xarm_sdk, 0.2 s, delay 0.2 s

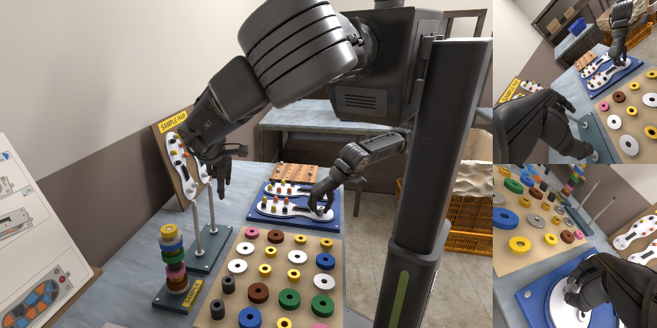R 166 17 45, -1 0 -100, 71 70 0, 12, tips 11 26 104, 20 50 105, 5 51 104, -9 36 47, -18 35 42. L 262 341 238, 0 0 -100, -54 84 0, 38, tips 13 -5 104, 12 -73 105, 5 -36 63, -9 -33 55, -18 -33 50. Base. Camera -195 779 572, 61 -69 -40, -76 -65 -3
right.set_servo_cartesian([165.9, 16.7, 45.1, -179.8, -0.6, 134.5])
right.set_gripper_position(124)
right.move_thumb(11.5, 26.2, 103.9)
right.move_index(20.1, 50.4, 104.6)
right.move_middle(4.5, 50.8, 104.3)
right.move_ring(-8.7, 36.1, 47.3)
right.move_little(-18.3, 35.1, 42.3)
left.set_servo_cartesian([262.5, 340.9, 238.1, -179.9, -0.1, -147.5])
left.set_gripper_position(397)
left.move_thumb(12.6, -4.6, 104.3)
left.move_index(12.4, -73.5, 105.2)
left.move_middle(5.5, -36.2, 62.6)
left.move_ring(-8.8, -33.4, 55.2)
left.move_little(-18.3, -32.6, 49.9)
base.move(0.0, 0.0, 0.0)

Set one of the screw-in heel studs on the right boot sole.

right.set_servo_cartesian([164.6, 14.6, 45.5, -180.2, 0.1, 98.5])
right.set_gripper_position(171)
right.move_thumb(11.4, 24.2, 103.8)
right.move_index(20.4, 53.2, 104.4)
right.move_middle(4.5, 52.9, 104.2)
right.move_ring(-9.0, 35.5, 47.2)
right.move_little(-18.0, 35.1, 42.2)
left.set_servo_cartesian([262.1, 342.2, 237.8, -179.9, -0.2, -147.5])
left.set_gripper_position(395)
left.move_thumb(12.2, -3.9, 104.3)
left.move_index(12.2, -74.2, 105.3)
left.move_middle(5.5, -36.2, 62.7)
left.move_ring(-8.8, -33.4, 55.3)
left.move_little(-18.1, -32.6, 50.0)
